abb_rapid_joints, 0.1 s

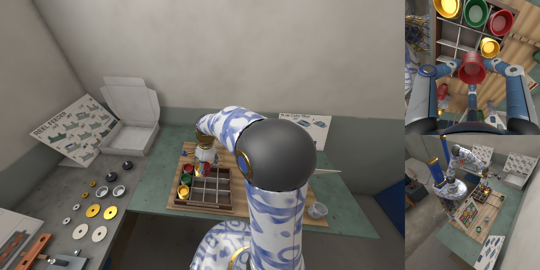R joints -43 15 -19 113 6 53 35, 417 177 996, 0 0 -100, 97 -25 0, 45, tips 0 -31 146, 26 15 146, -26 15 146. Torso joints 537. Base. Camera 22 158 1567, 73 6 -68, 8 -100 0
MoveAbsJ [-42.9,15.0,-19.0,113.0,6.1,52.8,35.0], vmax, fine, tool0;
g_MoveTo 45.1;
Set_thumb [0.0,-31.3,146.0];
Set_index [26.1,14.9,145.8];
Set_middle [-26.4,15.0,145.9];
Set_torso [537.0];
Set_base [0.0,0.0,0.0];

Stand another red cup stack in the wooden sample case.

MoveAbsJ [-45.4,16.2,-17.3,115.0,6.8,49.6,38.5], vmax, fine, tool0;
g_MoveTo 30.3;
Set_thumb [0.0,-15.3,140.3];
Set_index [6.0,3.4,136.6];
Set_middle [-6.0,3.5,137.0];
Set_base [0.0,0.1,0.0];
